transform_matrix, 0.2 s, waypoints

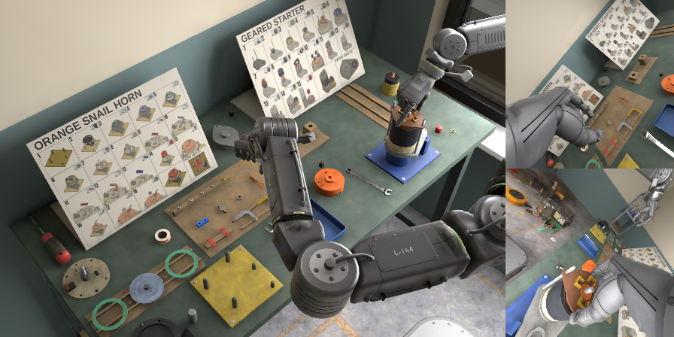R 469 -143 175, 9 -1 -100, -1 100 -1, 48, tips 13 0 105, 13 83 105, 5 38 52, -9 36 47, -18 36 43. L 533 324 272, 0 0 -100, -97 26 0, 14, tips 13 -21 104, 13 -58 106, 5 -37 62, -8 -34 55, -18 -33 49. Base. Camera -83 862 1164, 51 -43 -74, -66 -76 -1
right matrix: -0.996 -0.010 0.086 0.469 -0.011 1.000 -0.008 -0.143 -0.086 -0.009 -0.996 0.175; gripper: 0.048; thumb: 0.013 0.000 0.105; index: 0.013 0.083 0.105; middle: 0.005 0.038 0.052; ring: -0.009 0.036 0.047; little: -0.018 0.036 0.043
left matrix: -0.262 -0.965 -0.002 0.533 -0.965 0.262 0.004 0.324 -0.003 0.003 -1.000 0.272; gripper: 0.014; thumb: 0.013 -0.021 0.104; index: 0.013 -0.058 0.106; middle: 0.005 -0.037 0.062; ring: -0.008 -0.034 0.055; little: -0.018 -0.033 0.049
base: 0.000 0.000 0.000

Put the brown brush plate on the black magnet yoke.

right matrix: -0.996 -0.011 0.084 0.468 -0.012 1.000 -0.015 -0.143 -0.084 -0.016 -0.996 0.163; gripper: 0.033; thumb: 0.014 0.020 0.104; index: 0.013 0.063 0.107
left matrix: -0.261 -0.965 -0.002 0.533 -0.965 0.261 0.003 0.324 -0.002 0.003 -1.000 0.271; thumb: 0.013 -0.021 0.105; middle: 0.005 -0.037 0.061; ring: -0.008 -0.034 0.054
